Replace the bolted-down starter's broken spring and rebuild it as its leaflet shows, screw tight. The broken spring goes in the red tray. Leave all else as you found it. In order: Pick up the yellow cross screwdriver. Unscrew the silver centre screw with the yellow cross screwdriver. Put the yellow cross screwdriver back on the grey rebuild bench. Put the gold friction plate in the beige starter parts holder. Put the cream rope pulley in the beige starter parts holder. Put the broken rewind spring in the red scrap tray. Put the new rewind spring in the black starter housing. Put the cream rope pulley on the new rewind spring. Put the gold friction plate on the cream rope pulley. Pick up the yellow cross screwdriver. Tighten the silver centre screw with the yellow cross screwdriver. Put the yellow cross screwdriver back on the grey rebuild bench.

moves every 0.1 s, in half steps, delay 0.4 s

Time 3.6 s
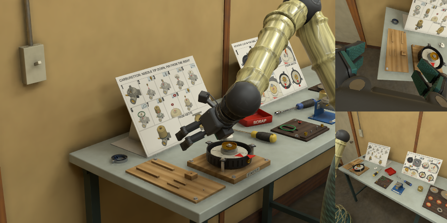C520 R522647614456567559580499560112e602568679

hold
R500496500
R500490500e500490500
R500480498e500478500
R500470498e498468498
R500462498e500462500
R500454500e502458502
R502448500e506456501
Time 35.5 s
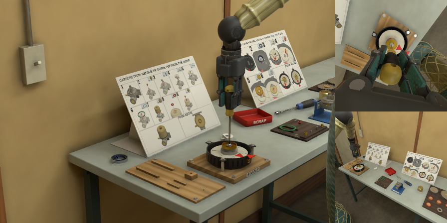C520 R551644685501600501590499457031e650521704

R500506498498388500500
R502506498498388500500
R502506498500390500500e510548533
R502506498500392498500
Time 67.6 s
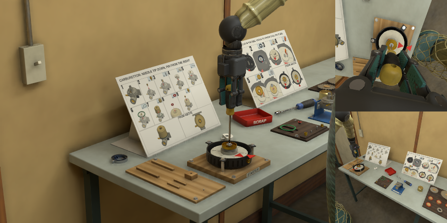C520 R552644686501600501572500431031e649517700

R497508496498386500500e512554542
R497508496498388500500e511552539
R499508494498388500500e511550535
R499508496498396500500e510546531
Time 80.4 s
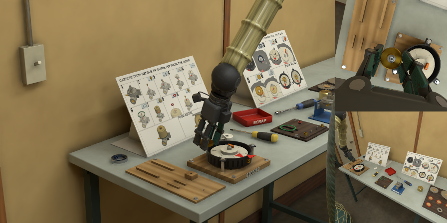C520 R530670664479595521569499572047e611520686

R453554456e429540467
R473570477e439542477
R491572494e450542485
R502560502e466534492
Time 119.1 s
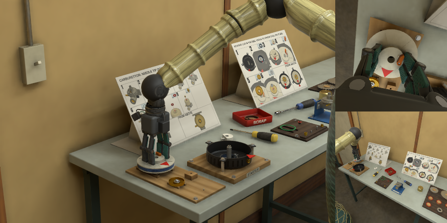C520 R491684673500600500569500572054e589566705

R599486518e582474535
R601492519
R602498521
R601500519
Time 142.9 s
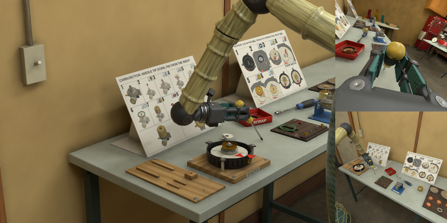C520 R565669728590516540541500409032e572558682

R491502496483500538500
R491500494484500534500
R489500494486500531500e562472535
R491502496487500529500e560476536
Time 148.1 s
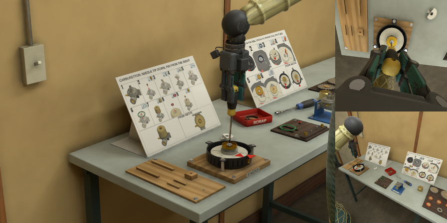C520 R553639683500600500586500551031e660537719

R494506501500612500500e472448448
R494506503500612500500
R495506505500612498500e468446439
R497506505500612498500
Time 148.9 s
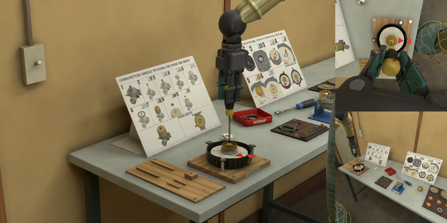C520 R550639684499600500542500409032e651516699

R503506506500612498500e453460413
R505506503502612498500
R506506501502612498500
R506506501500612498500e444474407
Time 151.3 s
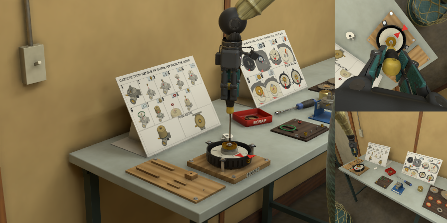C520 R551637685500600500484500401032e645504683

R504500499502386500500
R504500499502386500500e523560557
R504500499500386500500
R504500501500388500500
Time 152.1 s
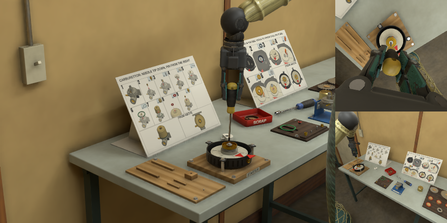C520 R552637684500600500600500500032e658529712

R501500504500396498500
R501500504502394500500e504540524
R498498502500408500500
R500500500500448500500
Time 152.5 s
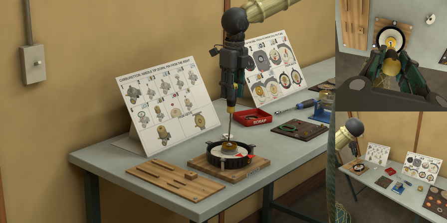C520 R553637685500600500568500573032e661539720

R500500500500482500500
hold
hold
hold
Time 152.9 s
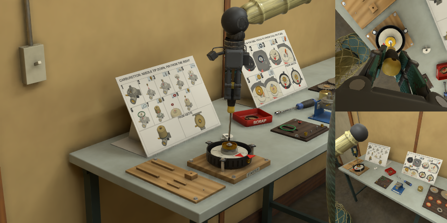C520 R553637686500600500505500600032e662547725

R500502498
R499506496500502500500
R499508496500512500500
R499510496500528500500
R499508496500560500500e494486491
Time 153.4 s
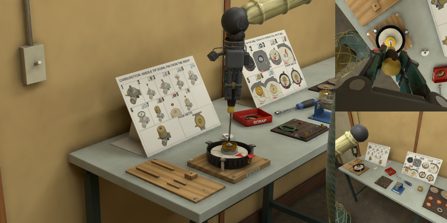C520 R553637686500600500502500600032e662548726

R499506496500590502500e493476485
R499504494500604502500
R497504494500608500500e491460475
R497504494500608500500
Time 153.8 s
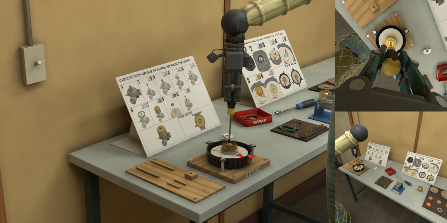C520 R553639685500600500512500599032e661547725

R495504497500606500500
R495504497500608502500e488456468
R495504497500610502500
R493504497500612502500
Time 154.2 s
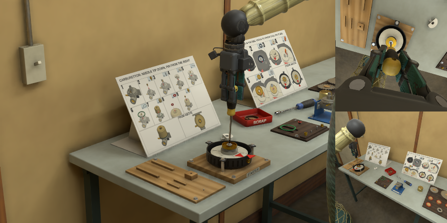C520 R553639685500600500575500566032e660540721

R494504499500612502500e479448453
R494504501500612502500
R494504503500616502500
R496506503500618502500e472444436
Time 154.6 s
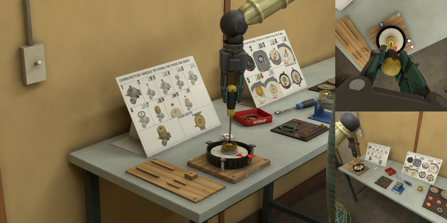C520 R552639684500600500600500491032e657530713

R496506503500618500500
R496506503500618500500
R498506502500618500500e455444415
R500506502500618498500
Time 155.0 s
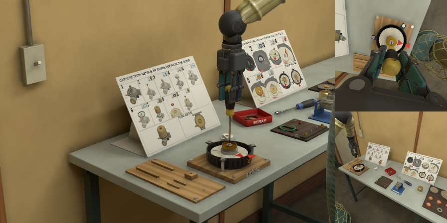C520 R551639684500600500559500419032e652518702

R503506504500618498500
R503506504500618498500e448460408
R502506502500618498500
R502506500500618498500
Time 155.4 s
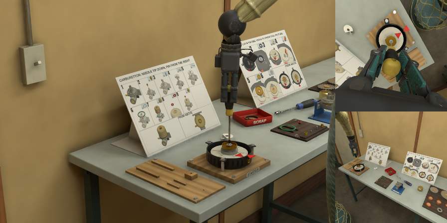C520 R550639685499600500475500403032e645506686

R504506499500618498500e439478402
R504506499500604498500
R502506500500560498500
hold
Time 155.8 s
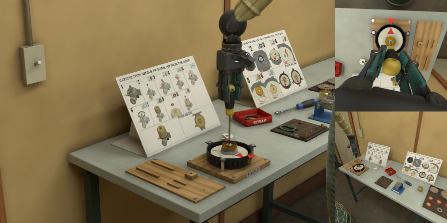C520 R551639686499600500409499458032e636497667

hold
hold
R500496498
R497488496502492498500
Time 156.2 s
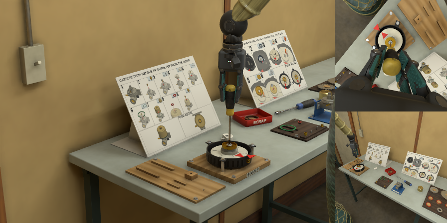C520 R551639686499600500404499527032e627493651

R497488496502452500500e527502534
R497494496500408500500e547512577
R498500500500388500500
R498500500500384500500e551530598
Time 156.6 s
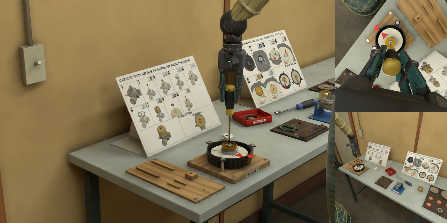C520 R551639686499600500404499528032e626493650

R497498494500384500500
R499498492500386500500
R501500496500386500500e546548591
R501502496500386500500
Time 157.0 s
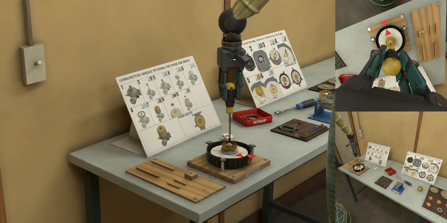C520 R551637686500600501404500471032e634495662

R502500498500384500500e541556588
R502498498500384500500
R504500497500384500500e533560575
R504500497500386500500e529560570
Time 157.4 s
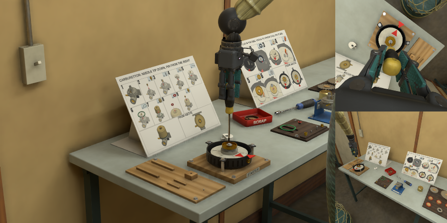C520 R551637685500600500460500408032e645504682

R504500499502386500500
R504500499502386500500e523558557
R504500497500386500500
R504500501500388500500
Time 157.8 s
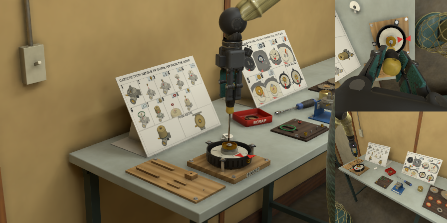C520 R551637684500600500545500411032e653516700

R502500502500390500500e514552540
R502500500500390500500
R500500502502392500500e508548533
R501498504502394500500
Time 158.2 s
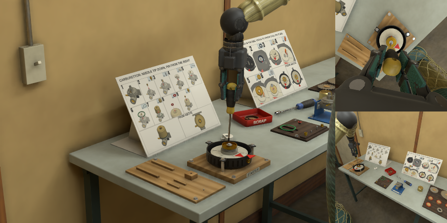C520 R552637684500600500597500476032e658528712

R501500504500394500500
R498500502500394500500e505540526
R498500500500414500500
R500500500500456500500
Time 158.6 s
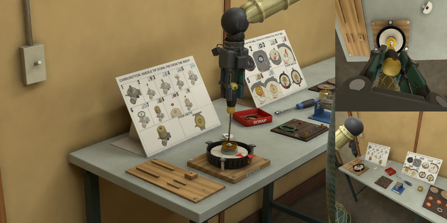C520 R552638685500600500584500555032e660539720

hold
hold
R500498498502500500500
hold
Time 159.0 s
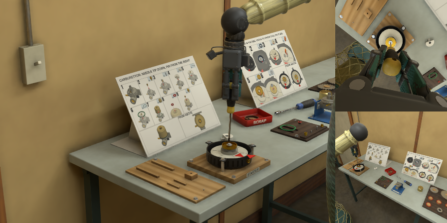C520 R552637686499600500524500597032e662547725

hold
R500502500
R500506500500502500500
R500510500500512500500
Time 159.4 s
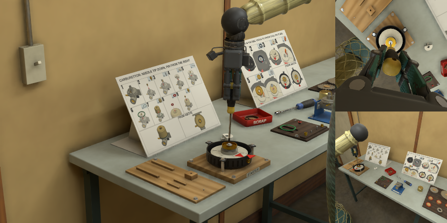C520 R553638686499600500519500598032e662547725

R500510498500528500500e496500499
R499506496500560500500e497488493
R499504496500590502500
R499504494500604502500
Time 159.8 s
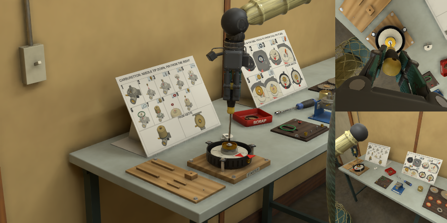C520 R553638686500600500520500598032e662547725

R499504494500606502500e491462475
R497504494500606500500
R497504496498608500500
R497504496498608502500e490458467
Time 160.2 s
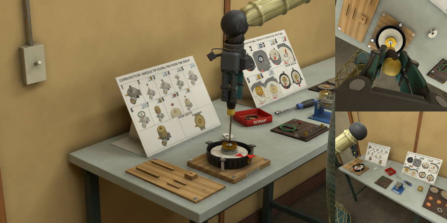C520 R553639685500600500558500581032e661544723

R497504496500610502500
R495504497500612502500e482452459
R494504499500612500500
R494504499500612500500
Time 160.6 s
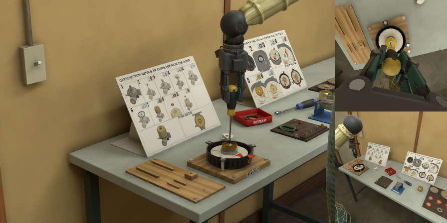C520 R552639684500600500599500514032e658534717

R496504501500614502500e472442438
R496504501500618502500
R496506503500618500500e464442427
R496506503500618500500
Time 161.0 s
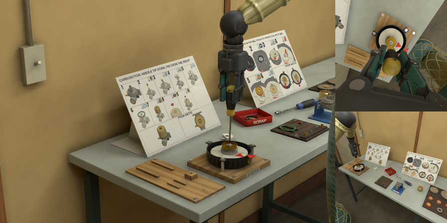C520 R552639684500600500577500436032e655524708

R498506502500618500500e455446415
R500506500500618498500
R500506500500618498500e448456406
R500506502500618498500
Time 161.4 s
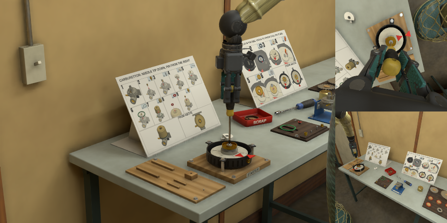C520 R551639685499600500501500400032e649512694

R500506502500618498500
R502506502500618498500e442474407
R502506502500616498500
R502506502500602500500
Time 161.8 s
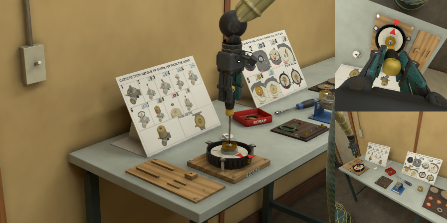C520 R551639685499600500423499436032e640500675

R500506500502560500500
hold
hold
hold
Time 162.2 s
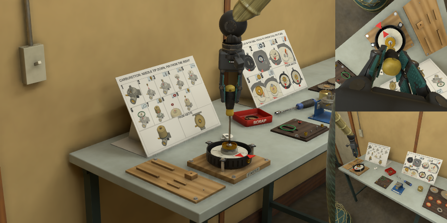C520 R551639686499600500402499519032e629494656

R500498500
R497490496502492500500
R497488496502450500500
R497492496502408500500e547510577
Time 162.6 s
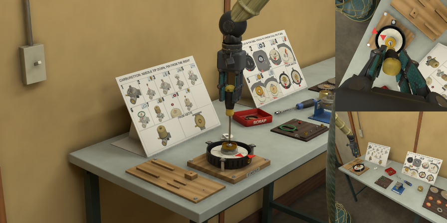C520 R551639686500600500410500544032e625493649

R500498498500388498500e553522600
R498500500498384498500
R497500496500384500500
R499498494500384500500e548538595
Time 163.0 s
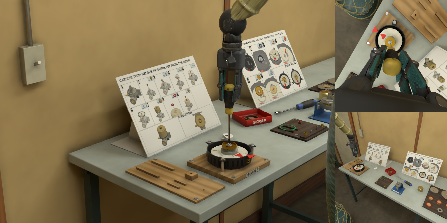C520 R551638686500600501405499530032e628493651

R501498496500386500500
R502500500500386500500e544550591
R502500498500384500500
R501500496500384500500e538558582
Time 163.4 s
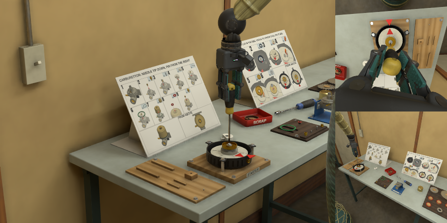C520 R551638685500600500415500447032e639499671

R503500495500386500500
R504500497502386500500e531562569
R502500500502384500500
R502500500500384500500
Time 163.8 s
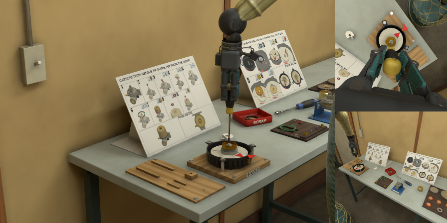C520 R551638685500600500486500401032e648509691

R504500499500388500500e520556553
R504500501500390500500
R502500502500390500500e514554542
R500500502502390500500
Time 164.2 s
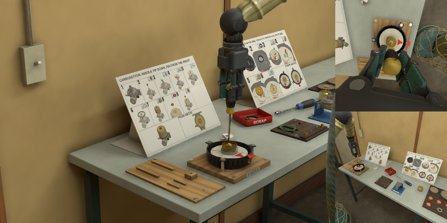C520 R552638684500600501567501425032e655522706

R500500502502392500500e508548533
R500498500500392498500
R500500502500394498500
R498500502500396500500e505540526
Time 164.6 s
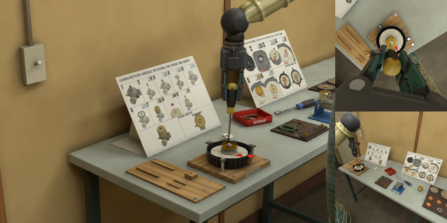C520 R552638685499600500600501500032e659533716

R498500502502414500500
R500500500500456500500
R500500498500488500500
hold
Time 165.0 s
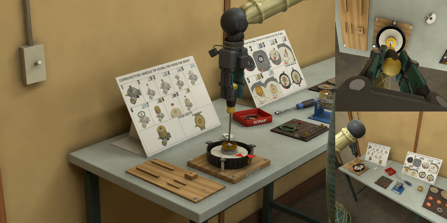C520 R552638685500600500569500572032e661542722

hold
R500502500
R502504500500502500500
R502508500500512500500
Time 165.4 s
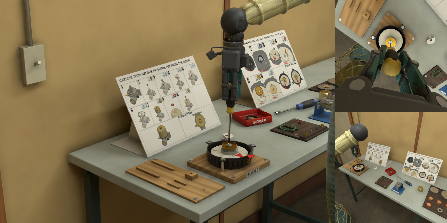C520 R552638686500600500536500593032e661547725

R500510498500528500500
R499508496500558500500e497488493
R499504496500588500500e495476485
R499504496500604502500
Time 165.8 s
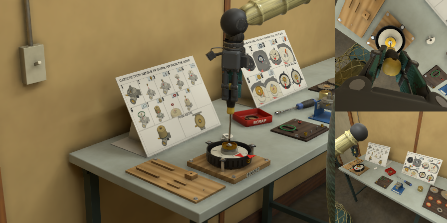C520 R552638686500600500536500593032e661547725

R499504496500608502500e493460475
R499504496500606502500
R497504496500606502500
R497504496500608500500e485454464
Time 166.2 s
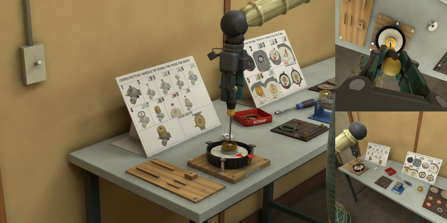C520 R553640685500600500571500571032e660544723

R495504497500610500500
R495504497500612500500e482450457
R496504499500612502500
R496506499500610502500
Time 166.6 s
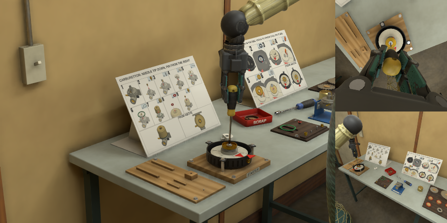C520 R553640685500600500600500498032e658534717

R496506501500610500500e473446444
R496506501500612500500
R498506500500612500500e467444431
R498506500500612500500
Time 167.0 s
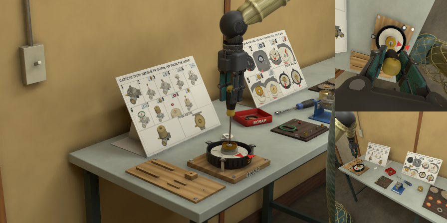C520 R552640684500600500566500425032e655523707

R498506500500612500500e456448421
R498506500500612498500
R498506502500612498500
R500506502500612498500e451464414
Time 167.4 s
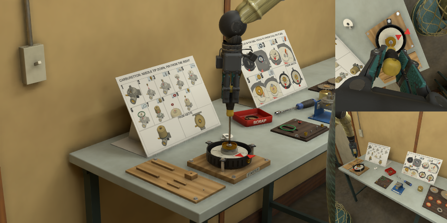C520 R551640685499600500488500401032e649512694

R500506500500612500500
R502506502500610500500
R500508502500610500500
R500506500500578498500e458488437
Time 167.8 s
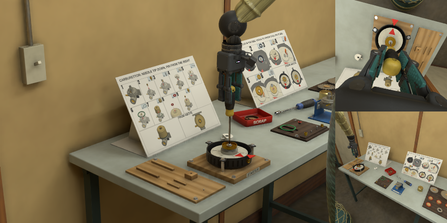C520 R551640685499600500418499442032e640501676

R498506500502534498500
hold
hold
R502496498
